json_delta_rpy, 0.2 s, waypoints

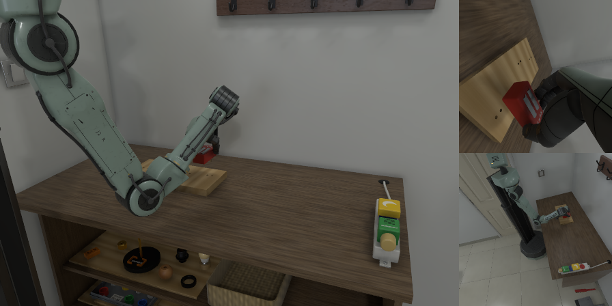R 469 340 924, 37 43 -83, -76 65 0, 39, tips 20 27 149, 31 86 150, 8 86 150, -13 49 71. Base. Camera 223 -778 1347, 26 90 -36, 96 -29 -3

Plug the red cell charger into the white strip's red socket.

{"arm": {"position": {"x": 0.0, "y": 0.1, "z": 17.9}, "rotation": {"roll": 0.0, "pitch": 0.1, "yaw": 0.0}, "grip": 0.21, "thumb": {"thumb_x": 4.4, "thumb_y": 42.7, "thumb_z": -16.7}, "index": {"index_x": -2.2, "index_y": -22.2, "index_z": -6.2}, "middle": {"middle_x": -1.0, "middle_y": -23.2, "middle_z": -8.4}, "ring": {"ring_x": 0.0, "ring_y": 0.8, "ring_z": -1.5}}}
